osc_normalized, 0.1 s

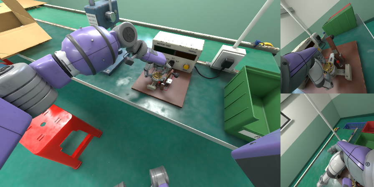R 478 -259 427, 91 8 -40, -7 -93 -35, 96, tips 15 -12 123, 21 106 124, 4 106 125, -13 107 122. L 510 -210 36, 0 -14 -99, 19 97 -14, 23, tips 16 -21 106, 16 -74 108, 6 -44 68, -10 -42 60. Camera 202 -24 370, 57 -19 -80, -32 -95 0

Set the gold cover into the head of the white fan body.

[0.000, 0.000, 0.000, 0.000, 0.000, 0.000, -1.00, 0.000, 0.000, 0.000, 0.000, 0.000, 0.000, 0.000, 0.000, 0.000, 0.000, 0.000, 0.000, 0.000, 0.000, 0.000, 0.000, 0.000, 0.000, 0.56, 0.000, 0.000, 0.000, -0.006, -0.006, 0.006, 0.000, 0.000, 0.000, 0.000, 0.000, 0.000]
